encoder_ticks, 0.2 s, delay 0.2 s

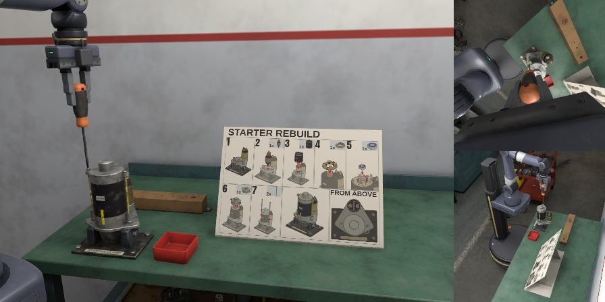R joints 0 5 85 0 90 98, 399 -1 373, 0 0 -100, 99 -15 0, 31. Torso joints 509. Camera -300 -674 495, 88 38 -27, 39 -92 -2
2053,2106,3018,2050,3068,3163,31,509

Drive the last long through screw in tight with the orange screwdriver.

2056,2101,3022,2049,3070,2540,23,509
